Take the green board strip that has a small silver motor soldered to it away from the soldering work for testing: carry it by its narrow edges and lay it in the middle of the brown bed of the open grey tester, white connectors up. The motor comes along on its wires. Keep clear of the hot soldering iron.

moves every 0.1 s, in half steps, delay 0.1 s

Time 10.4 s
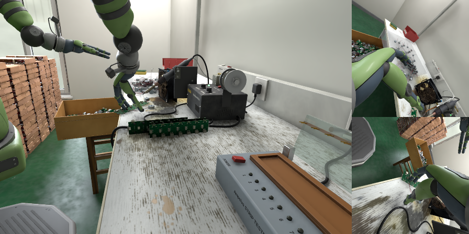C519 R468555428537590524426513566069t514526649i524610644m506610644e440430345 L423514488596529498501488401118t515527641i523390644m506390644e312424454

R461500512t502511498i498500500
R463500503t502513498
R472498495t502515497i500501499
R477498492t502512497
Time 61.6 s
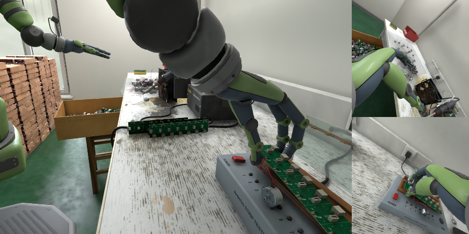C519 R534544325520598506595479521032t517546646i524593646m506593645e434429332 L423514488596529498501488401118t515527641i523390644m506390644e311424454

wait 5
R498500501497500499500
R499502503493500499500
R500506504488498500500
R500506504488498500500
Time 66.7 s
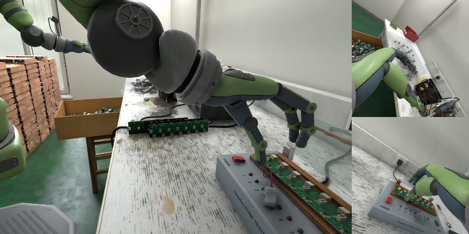C519 R536540321545589508588455516049t514534647i523600645m506598644e434430331 L423514488596529498501488401118t515527641i523390644m506390644e311424454

R510514476503500480500e534524474
R514508492502500483500
R512504498504500482500
R512502500504500477500
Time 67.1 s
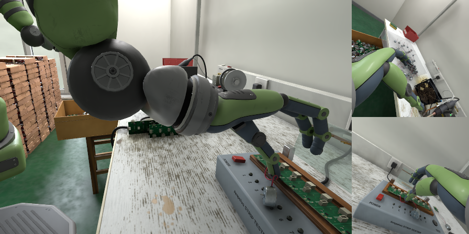C519 R539542316556582511581443515049t515534647i523600644m506598644e440434327 L423514488596529498501488401118t515527641i523390644m506390644e312424454

R510504501504500475500
R507504501504500475500
R504504500504500475500
R504504500504500477500
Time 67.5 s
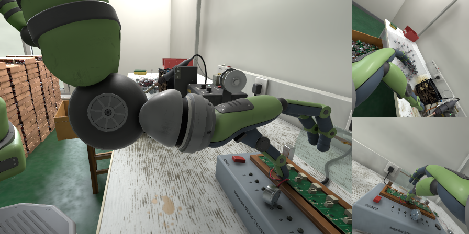C519 R542542316567573513572432513049t515534647i523600644m506598644e445438324 L423514488596529498501488401118t515527641i523390644m506390644e312424454

R504504500504500477500
R503504501504500482500
R503504501501500486500
hold
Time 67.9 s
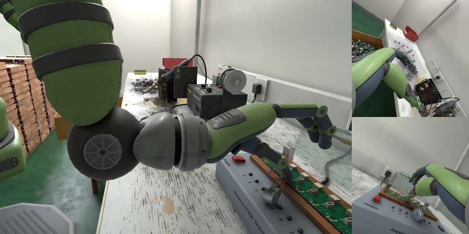C519 R543543316576564514563423511051t515532647i523600644m506598644e450443321 L423514488596529498501488401118t515527641i523390644m506390644e312424454

R503502501500500496500
hold
hold
hold
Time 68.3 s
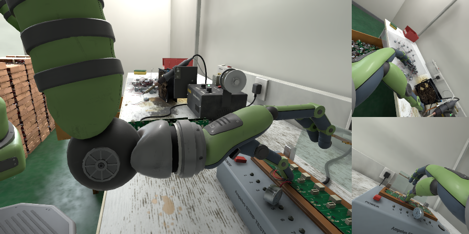C519 R543543316578561514560421511051t515533647i523600644m506598644e452444320 L423514488596529498501488401118t515527641i523390644m506390644e312424454

hold
hold
R501498502
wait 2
R499492503499500507500
R497486502498498513500
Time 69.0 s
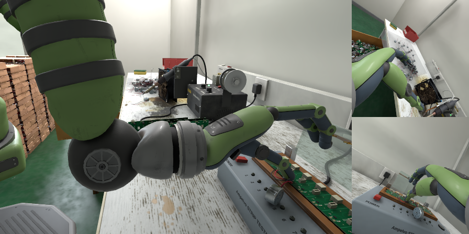C519 R544543316578561514560421511050t515533647i523600644m506598644e452444320 L423514488596529498501488401118t515527641i523390644m506390644e312424454

R490470499496498523500
R480458493494498531500
R465444487494500538500
R455436484493500541500
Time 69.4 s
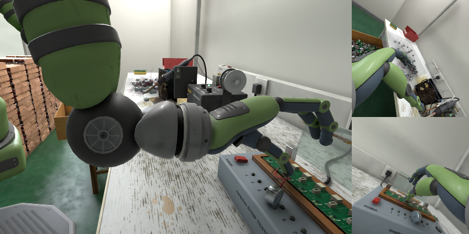C519 R542540316571569514568428513049t515534647i523600644m506598644e446438324 L423514488596529498501488401118t515527641i523390644m506390644e312424454

R448432481493500541500
R448432481493500541500
R455444481494500535500
R465458487494500526500
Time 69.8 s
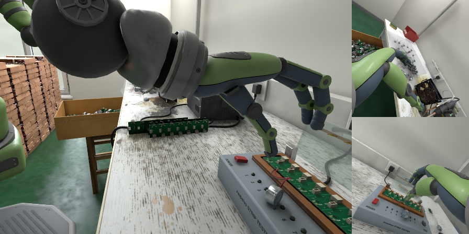C519 R534530313552585510583447516049t515534647i523600644m506598644e429427331 L423514488596529498501488401118t515527641i523390644m506390644e312424454

R479476491497500515500
hold
hold
hold
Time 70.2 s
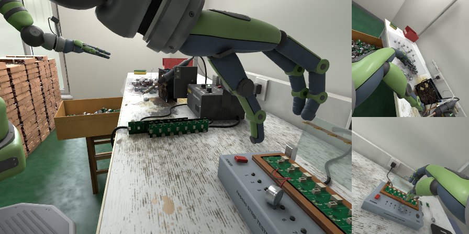C519 R529525311541591508589458517049t515534647i523600644m506598644e422424335 L423514488596529498501488401118t515527641i523390644m506390644e312424454

R498496501
hold
hold
hold
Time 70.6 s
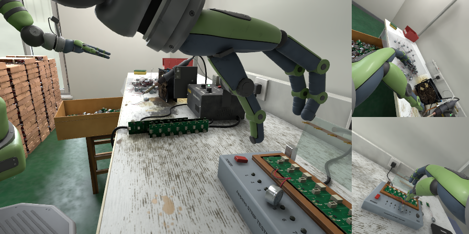C519 R529525311541591508589458517049t515534647i523600644m506598644e422424335 L423514488596529498501488401118t515527641i523390644m506390644e312424454

hold
hold
hold
